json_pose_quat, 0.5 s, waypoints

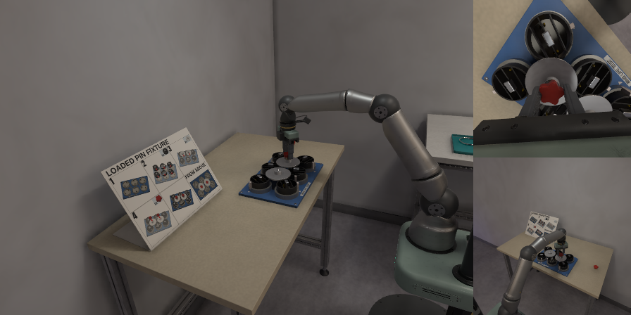R 613 -55 98, 0 0 -100, -73 68 0, 38. Base. Camera 162 1132 699, 47 -77 -43, -87 -48 -8
{"arm": {"position": [0.613, -0.055, 0.098], "rotation": [0.001, -0.400, 0.917, 0.000], "gripper": 0.038}, "base": [0.000, 0.000, 0.000]}

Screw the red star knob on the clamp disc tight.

{"arm": {"position": [0.615, -0.054, 0.098], "rotation": [0.001, 0.173, 0.985, 0.000], "gripper": 0.000}}
